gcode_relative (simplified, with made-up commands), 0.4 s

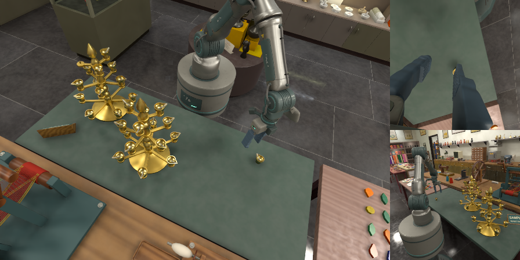R 318 434 141, -3 0 -100, -86 51 2, 50. Base. Camera 921 423 878, -53 -25 -81, -54 84 9

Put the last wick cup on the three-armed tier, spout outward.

G91 G1 X-17.2 Y61.2 Z-65.0 A-0.2 B0.2 C-0.2 S50.1
